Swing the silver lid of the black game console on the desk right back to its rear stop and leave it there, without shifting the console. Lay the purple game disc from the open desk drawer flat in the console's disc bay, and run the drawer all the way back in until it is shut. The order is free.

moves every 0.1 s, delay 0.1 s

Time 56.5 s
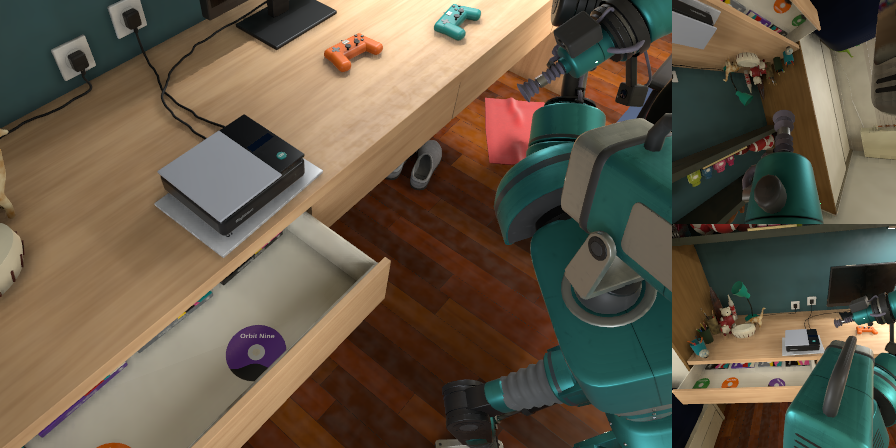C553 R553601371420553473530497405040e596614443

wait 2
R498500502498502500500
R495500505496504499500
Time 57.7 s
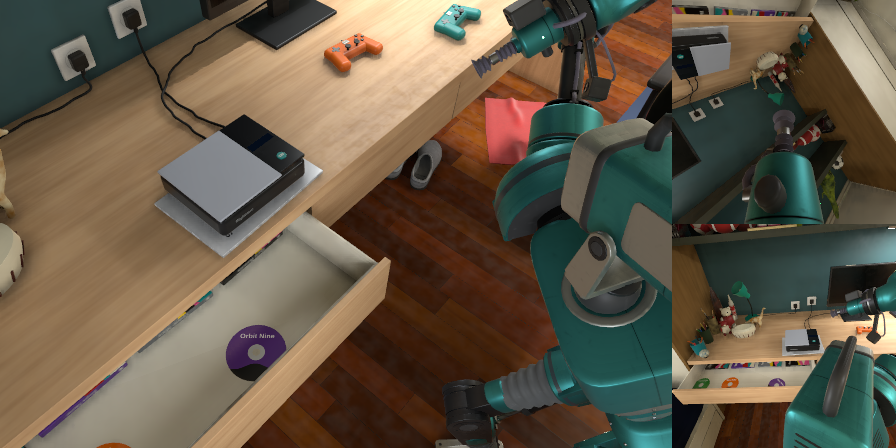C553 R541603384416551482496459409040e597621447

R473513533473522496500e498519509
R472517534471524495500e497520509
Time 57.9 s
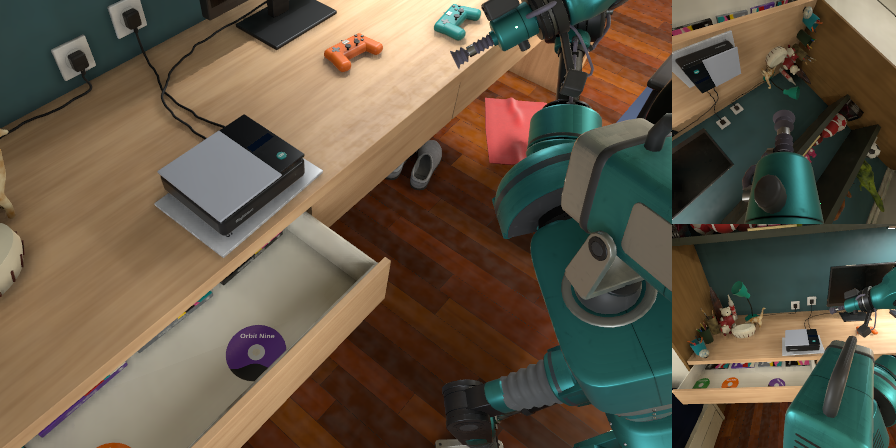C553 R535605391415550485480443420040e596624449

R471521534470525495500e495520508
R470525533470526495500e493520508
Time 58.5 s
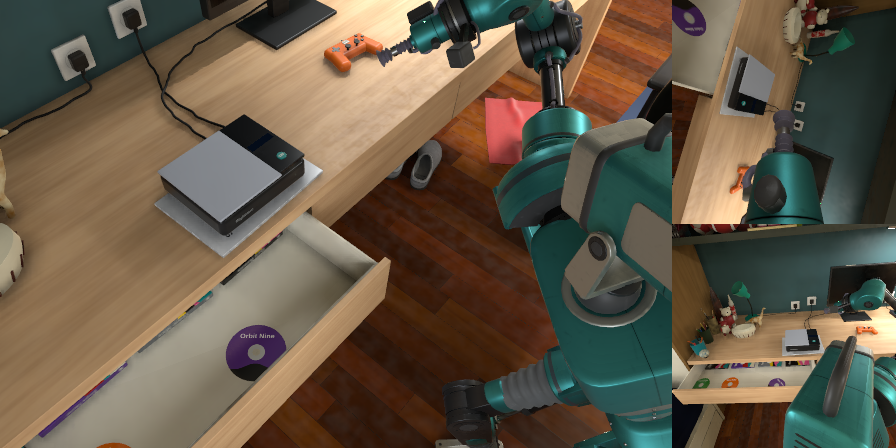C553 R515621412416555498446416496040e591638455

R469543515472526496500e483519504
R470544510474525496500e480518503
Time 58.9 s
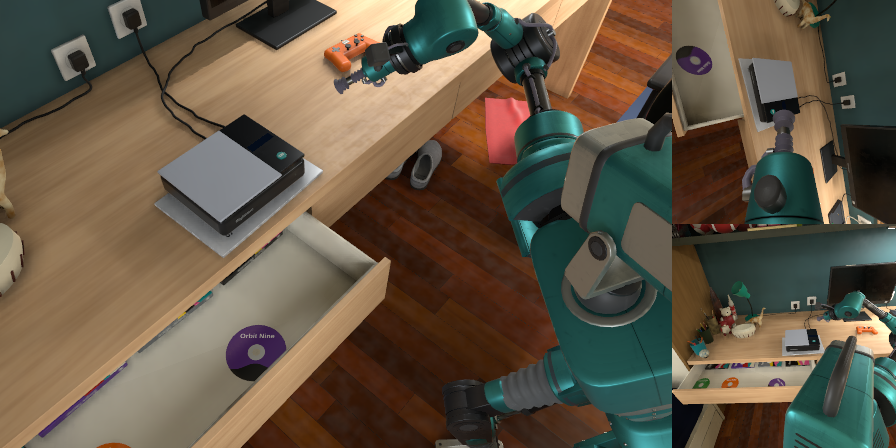C553 R501640419421561505449430551040e583647457

R475543496480524498500
R476542493482522499500
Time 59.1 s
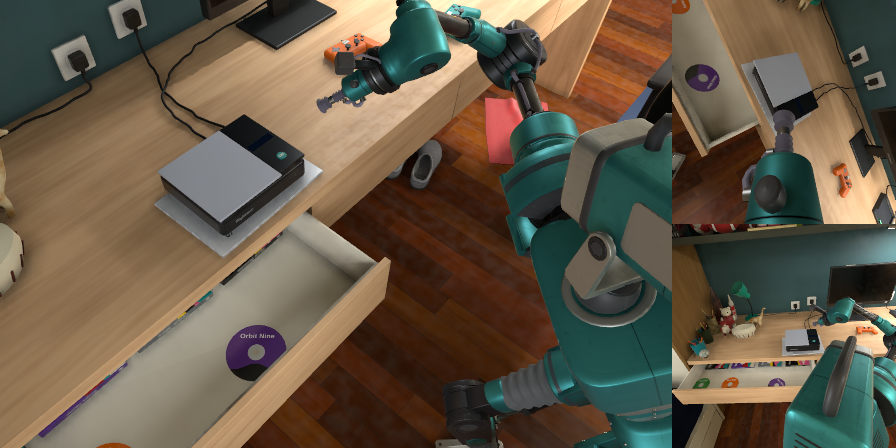C553 R495650419424564507459443571040e578650457

R478540491483521500500e476509498
R481538489485520501500
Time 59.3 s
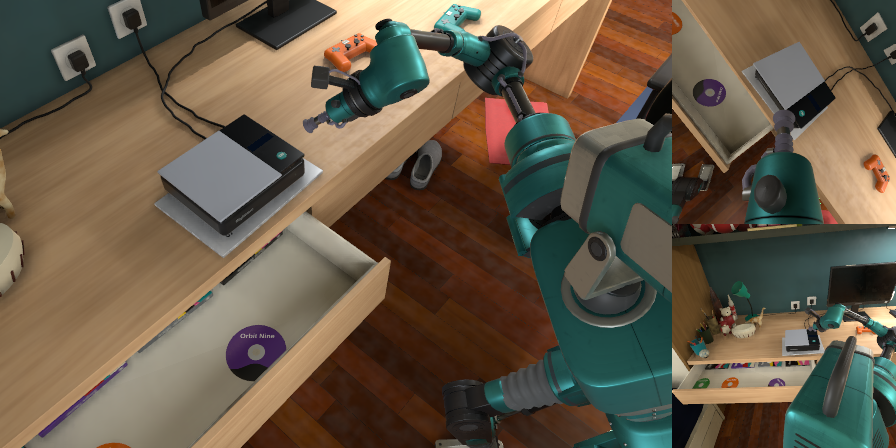C553 R490659418426566511471454584040e573652456

R483535488487519503500
R485533489489518504500e478509495
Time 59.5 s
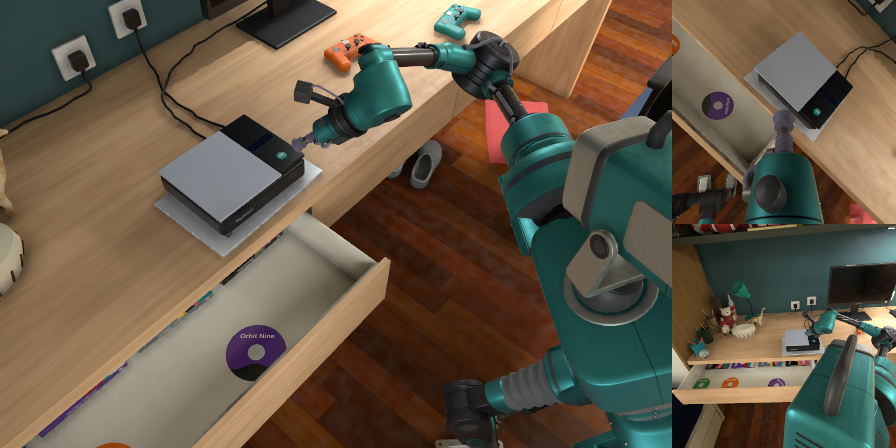C553 R485668415427567515485464592040e568655455

R488529490490516504500e481499495
R490525491491515505500e484491496
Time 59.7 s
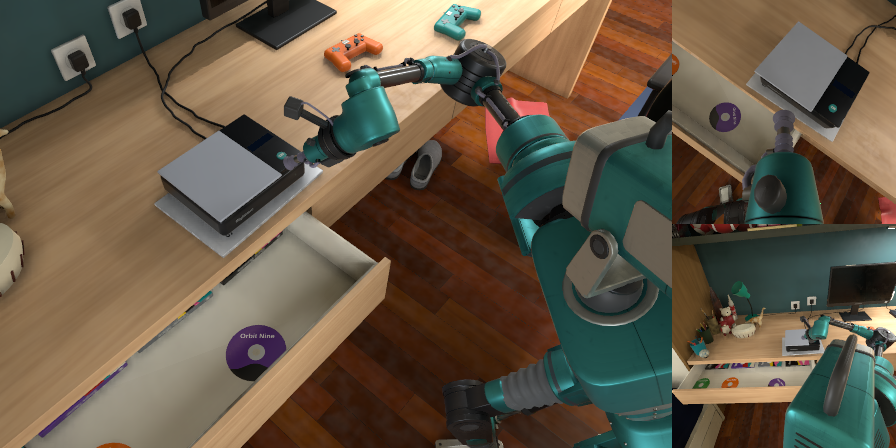C553 R482675413428567519499472596040e563657454

R491523493492514506500
R493522495493512506500e486494495
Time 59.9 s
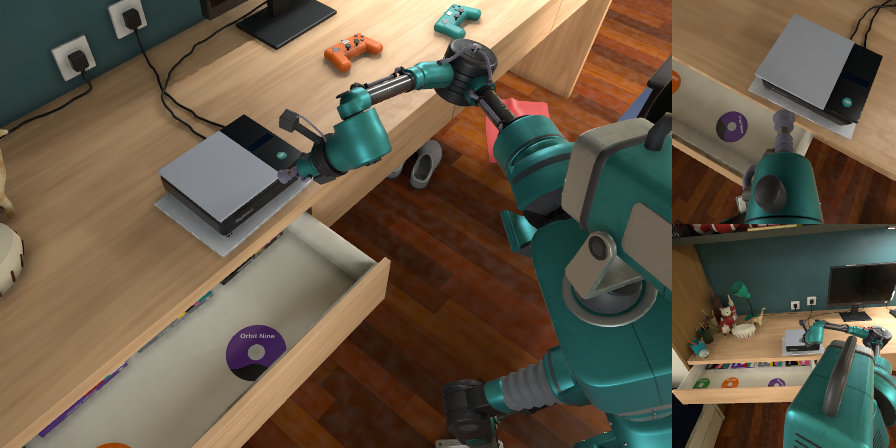C553 R479681411428565522511479597040e559655453

R494520497494510505500
R495515498495509506500e488488495
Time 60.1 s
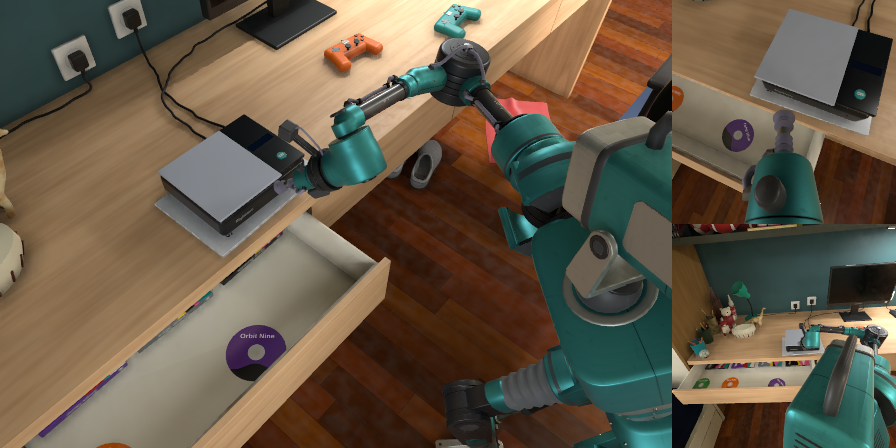C553 R477686410427563526521485597040e556654452

R496515499496508506500
R497511500497507505500
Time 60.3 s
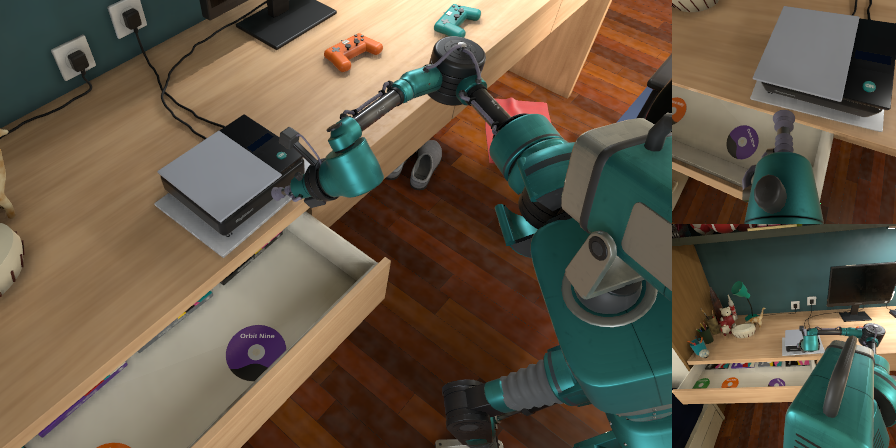C553 R476689409426561528528490595040e554652451

R498510502497506504500
R498507502497505504500
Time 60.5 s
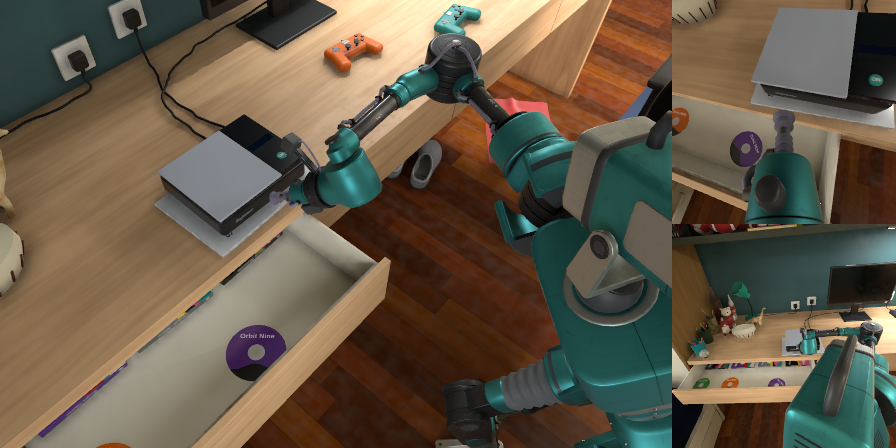C553 R475692409425558531534494594040e552652450

R499505501498504504500
R499504501499502503500
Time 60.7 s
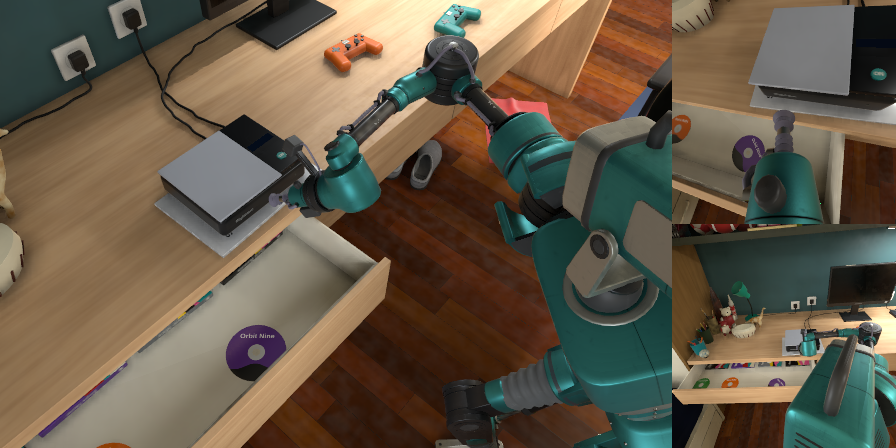C553 R475693410424556533538497593040e551653450

R499503501499501502500
hold
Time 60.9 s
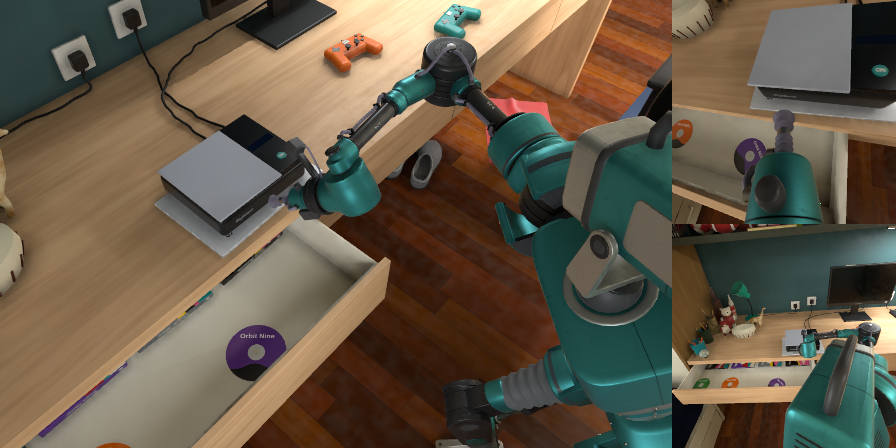C553 R475694410423555533539499592040e551653449

hold
R497508503500501499500
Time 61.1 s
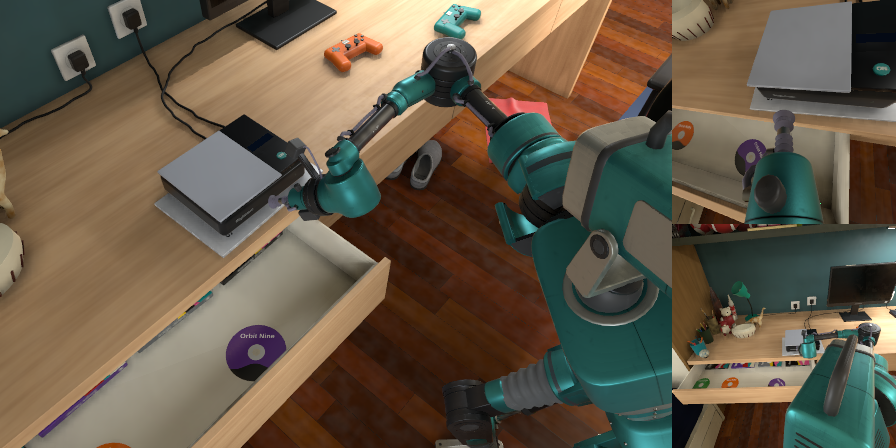C553 R475695410423554533540500592040e551653449

R493517506
R489525510499501498500
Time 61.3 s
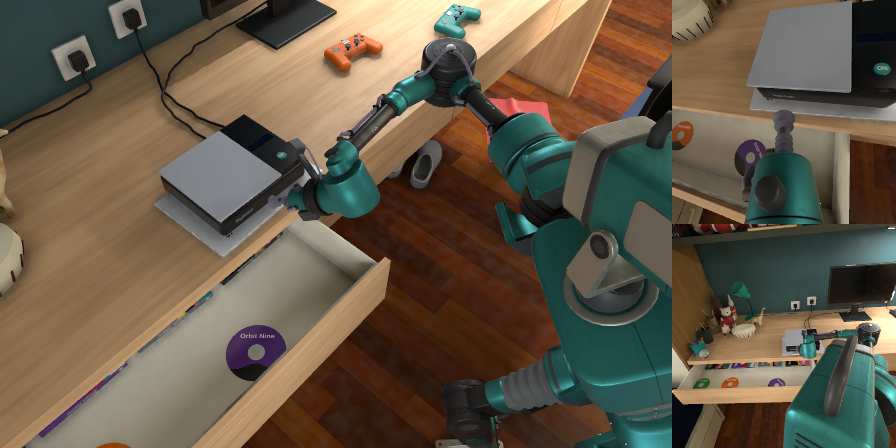C553 R474696410424555534541500591040e550654449

R486528513499501498500
R484520514
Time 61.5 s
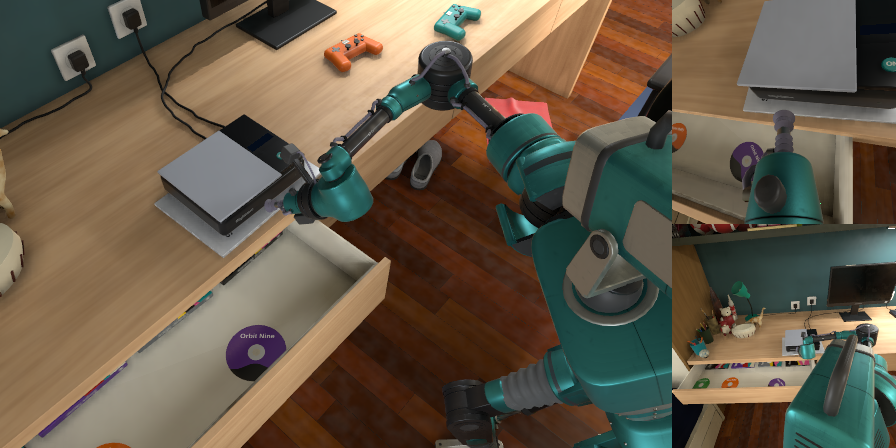C553 R472701412425556534541500591040e549655449

R485510514499500499500
R489504511
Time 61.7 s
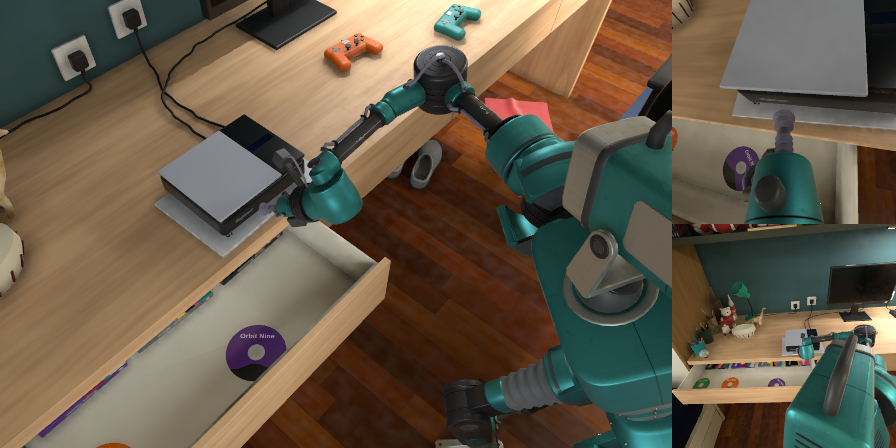C553 R468706416425557535542500591040e548657448

R493500506500500500500
R496495503
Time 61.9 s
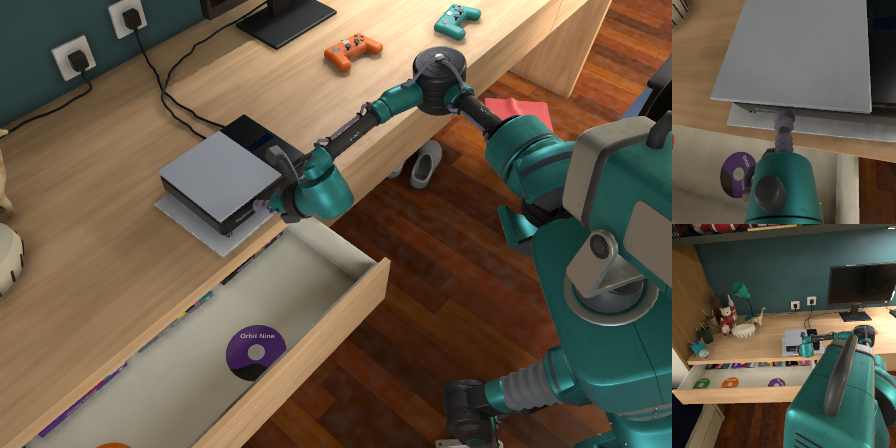C553 R465707418426558534542500591040e548657448

R498491501
R499489501
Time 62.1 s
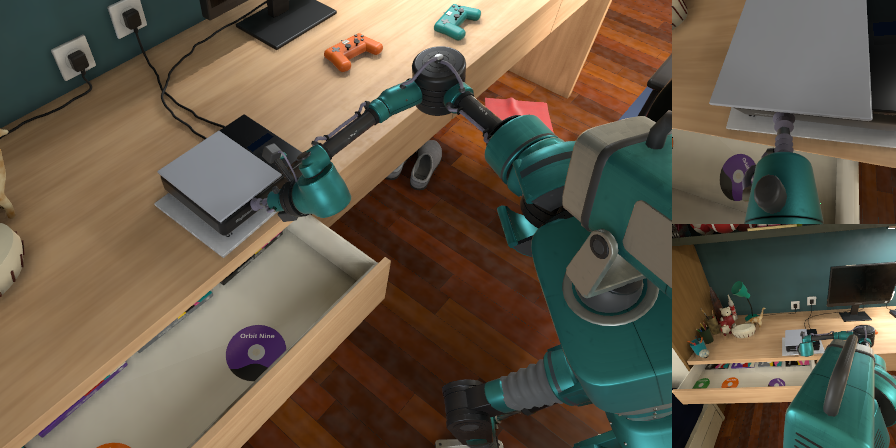C553 R465707419426558534542500591040e548657448

R499488501500500501500
R498483502501500502500
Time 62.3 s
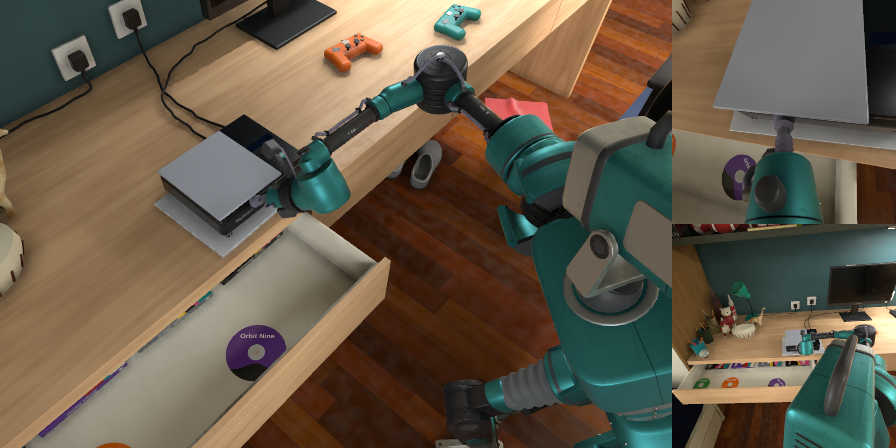C553 R464704419426557534542500591040e548656448

R495476505502500503500
R491468509502500504500e504491502
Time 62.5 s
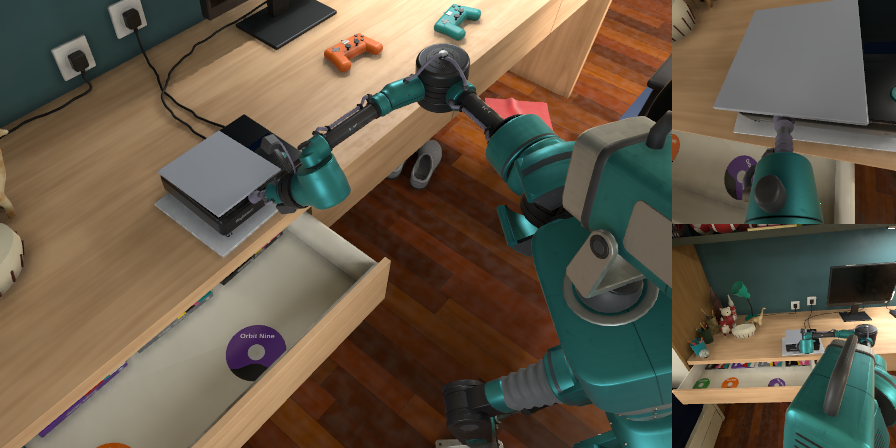C553 R464701419425556535542500591040e549655449

R487462512502500505500e503489501
R482460516502500504500e501490500
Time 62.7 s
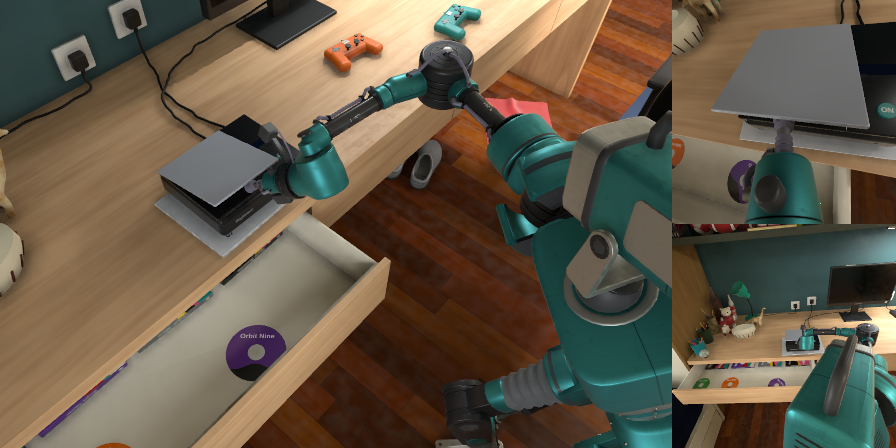C553 R462694421423553535542500591040e550654449

R479461519501500502500e498490499
R476464522500500502500
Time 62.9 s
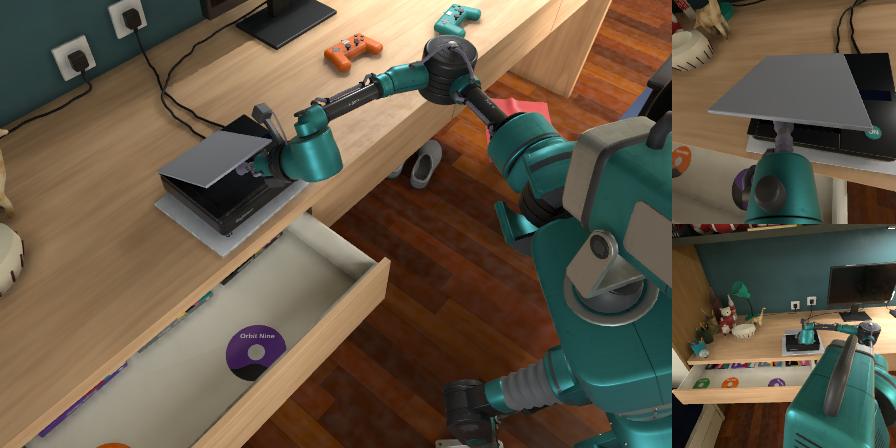C553 R458685425422550536542500591040e550651449

R473467524
R471472527501500501500
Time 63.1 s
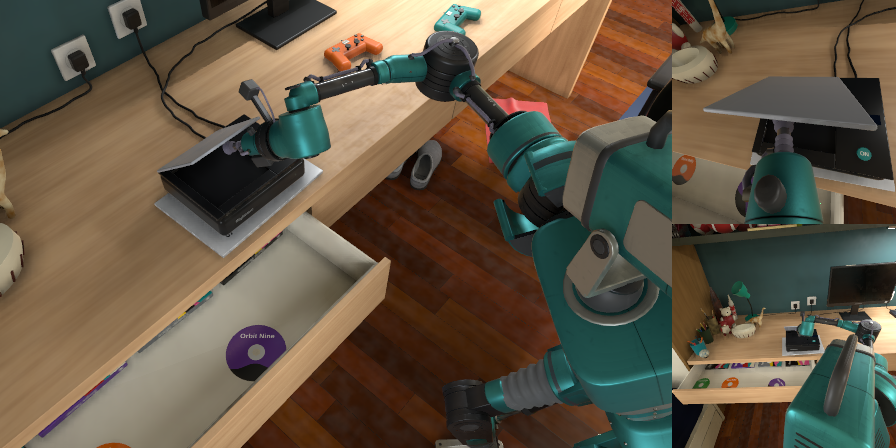C553 R453677429421550536542500591040e549649449

R469477529
R467482531
